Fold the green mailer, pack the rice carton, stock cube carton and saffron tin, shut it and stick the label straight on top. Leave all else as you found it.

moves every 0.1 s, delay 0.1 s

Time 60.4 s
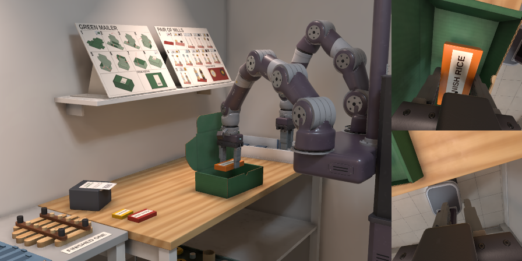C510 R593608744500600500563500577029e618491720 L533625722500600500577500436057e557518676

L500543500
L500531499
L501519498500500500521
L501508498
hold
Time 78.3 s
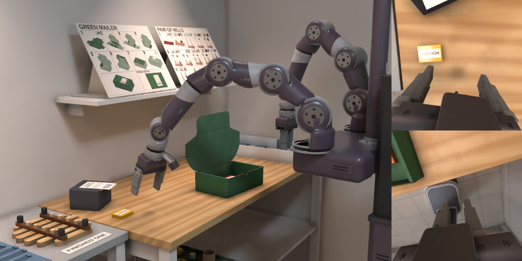C510 R593608744500600500563500577029e618491719 L456626648476595519567503574087e520523628

L470503476503483501500
L482501486502490501500
L494499495
L500498500500499501500
hold
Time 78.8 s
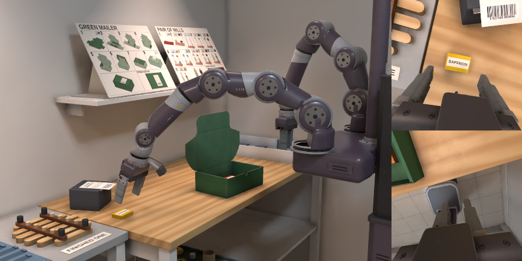C510 R593608743500600500563500577029e618491719 L443628638471594517548499588087e515530622

hold
hold
hold
L502498501
L502498502
hold
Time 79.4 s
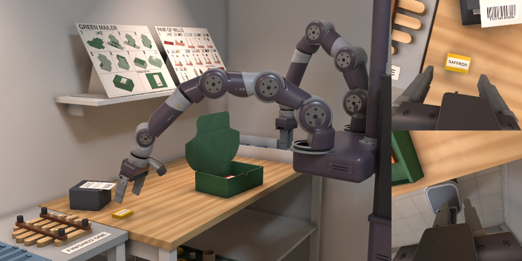C510 R593608744500600500563500577029e618491719 L443627638470594517548500588087e515530623

hold
hold
L496519504500502500500
L491537508500504500500
L491535507
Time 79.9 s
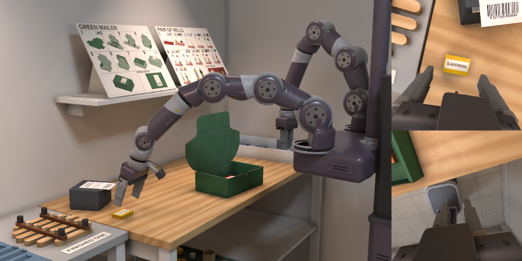C510 R593608744500600500563500577029e618491719 L442633640471594517549499587087e514534623

L494524505500501501500
L498511502
L501502500
hold
L501498500500500500472
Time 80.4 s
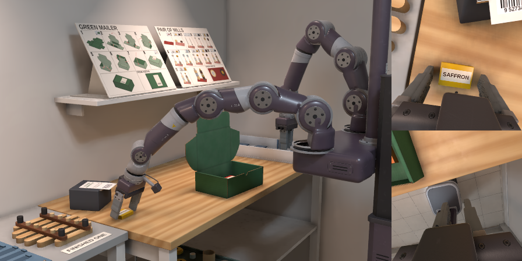C510 R593608743500600500563500577029e618491719 L439642642471594518551500586087e512546624

hold
hold
hold
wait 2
L503483501
L506469504500502500500
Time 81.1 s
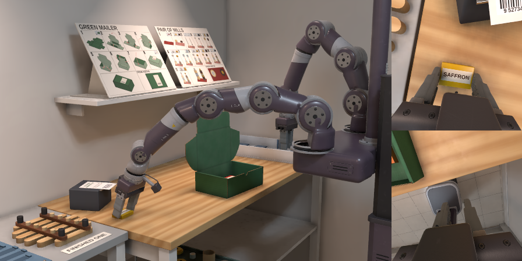C510 R593608744500600500563500577029e618491719 L439642642471594517551500586061e512546624

L516471512500509500500
L526482520500515500500
L531487525500518500500
L533489528500519500500
L535489529500519500500
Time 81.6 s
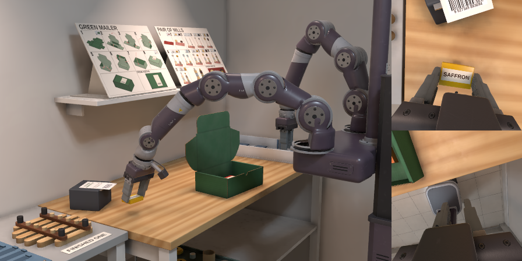C510 R593608744500600500563500577029e618491719 L449631649474594523566500575061e516531627

Re500500499 L538488529500520500500e511477514
L540486530500520499500
L541485530500519499500
L543487530500519499500
L545487530500519500500
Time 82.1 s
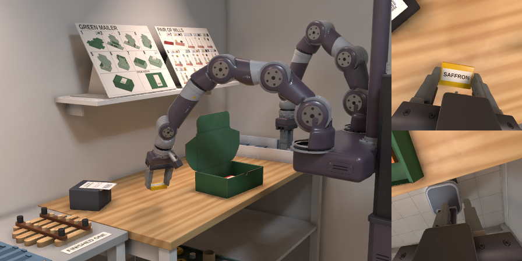C510 R593608744500600500563500577029e618491719 L468624666484594530588500547061e524519634

L545487529500519500500
L545488529500520499500
L544490528500520499500
L543491528500519499500
L541493529500519499500
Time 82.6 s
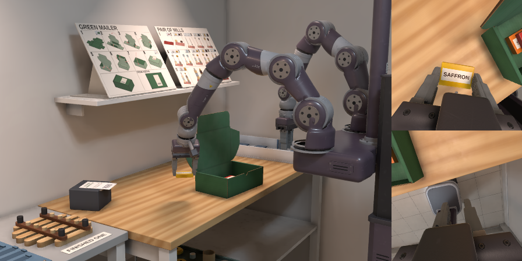C510 R593608744500600500563500577029e618491719 L492618682495594533599501512061e535510642

L540495529500520499500
L538496529501519500500
L537497530501519500500
L536499531500520499500
L534500532500520499500
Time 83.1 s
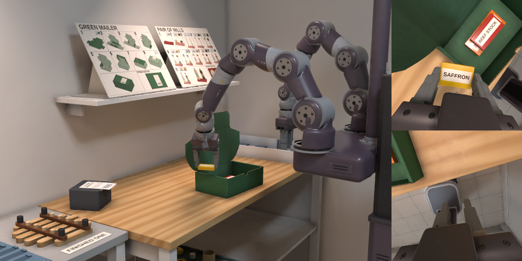C510 R593608744500600500563500577029e618491719 L513616698507594533597501477061e543508651

L533502533501519500500
L532502534501519500500
L532503535500519500500
L529504533500518500500
L518503520501511499500
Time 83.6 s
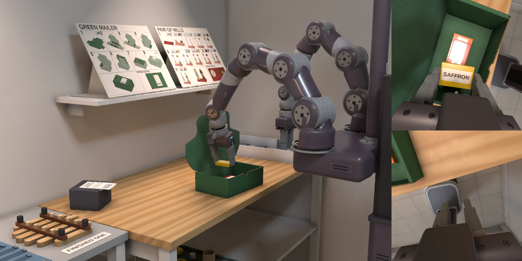C510 R593608744500600500563500577029e618491719 L530617716519594527583500444061e550512663

L507501506
L501499500
hold
hold
hold
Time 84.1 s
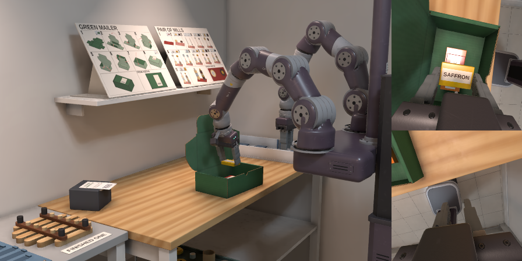C510 R593608744500600500563500577029e618491719 L534618721522594526577500436061e551515667

hold
L500499498
L500499498
hold
hold
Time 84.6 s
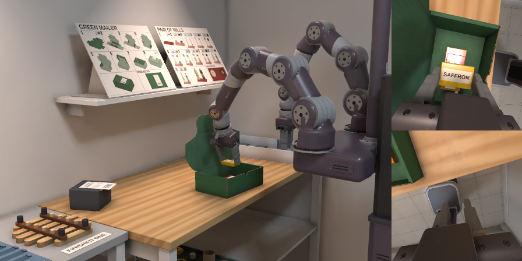C510 R593608744500600500563500577029e618491719 L534618721522594526577500436061e551515666

L499522501
L497542502
L498538500
L499522499500500501521
L501509499
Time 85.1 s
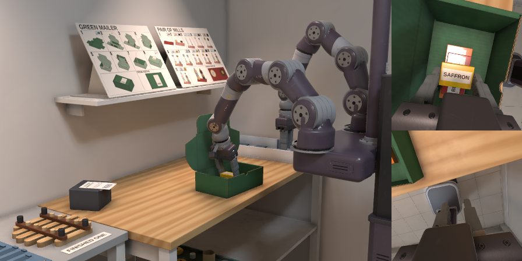C510 R593608744500600500563500577029e618491719 L533632722523594526577499436061e548524670

L501502499
hold
hold
hold
R479502501497501507493 L501476499
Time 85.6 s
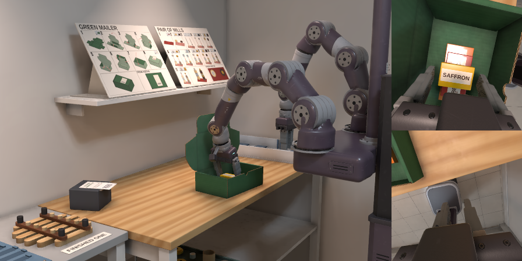C510 R593608744500600500563500577029e618491719 L533633722522594526577500436082e548526671

R458504503494502513486 L500456498500499500495
R451505504493502515500 L496459494500495499500
R451505504493502516494 L491473490499490497492
R451506503492501517500 L486485487498486495500
R452508503492502517493 L484493486498484495493
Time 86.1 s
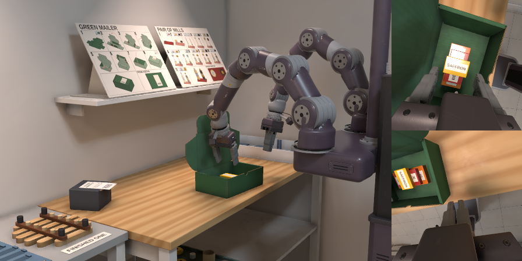C510 R570611745477597488563524574007e613498724 L530617719521594528583498445069e549515665

R457517504493502517500 L484496486498482495500
R466524503493502516500 L485496485498482495492
R482517502496502511500 L485496485498483495500
R495505500 L484497484498482496493
R500499499 L484496484498482496500
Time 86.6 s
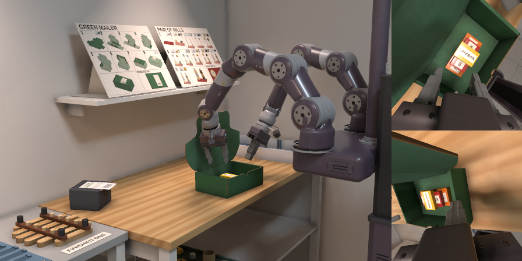C510 R553620747455587478557546568000e607513732 L521615712520593531596487476047e545512660

L485496485499483495493
L484497485499483495500
L484497485498482496492
L484497486498482496500
L485496486498482495493
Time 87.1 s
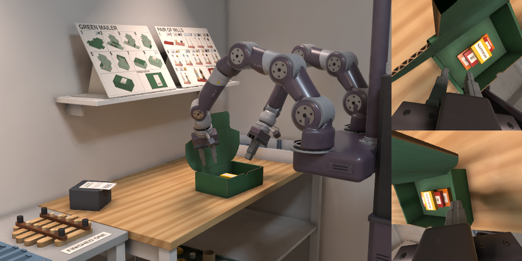C510 R553620747455587478557547568000e607513732 L512614704517592535597479510032e541511654

L485496485498483495500
L484497485498483495492
L484497485498482495500
L484497485498482496493
L485497486498482496500
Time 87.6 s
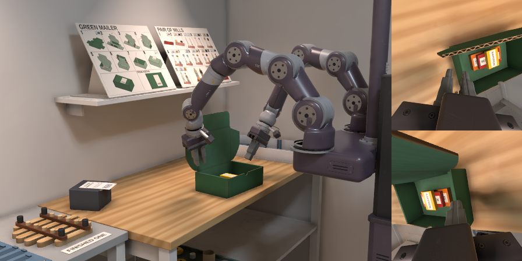C510 R553620747455587478557547568000e607513732 L503612696513592537585470543010e537510649

L485497487498482496496
L485497490498483496500
L483496494499484495495
L476496501500487496500
L469496509501491497500
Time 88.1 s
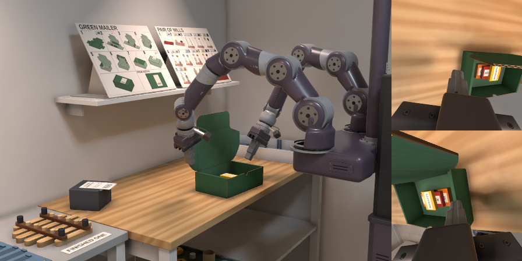C510 R553620747455586478557547568000e607513732 L494611691510592538564465568000e534510645

L467496522502496497500
L473496534502499497500
L499497538502500499500
L523498535
L523497521
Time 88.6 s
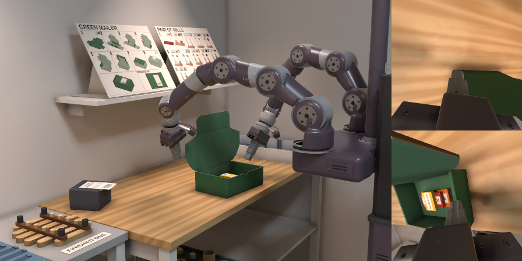C510 R552620747455587478557547568000e607513732 L484610706512591540558461571000e527521651

L510497507
hold
hold
hold
hold
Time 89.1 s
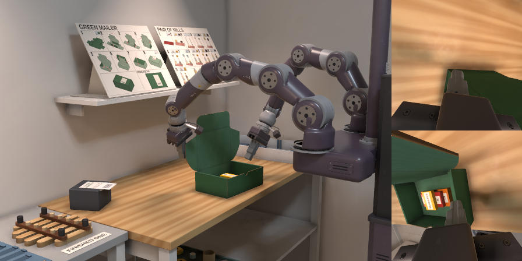C510 R553620747455587478557547568000e607513732 L487610710511591541559461571000e530520654

R501499499
R500499499 L502498499
hold
hold
hold
R499505497
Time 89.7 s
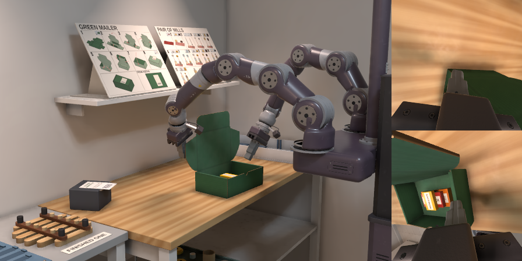C510 R553620747455587478557547568000e607513732 L488609710511591541559461571000e530520654

R497510494 L502500498501500500500
R498510495 L508502490505499500500
R500507498 L515505482508498499500
R501507499 L519508481508497500500
R501508498 L522510487506497502500
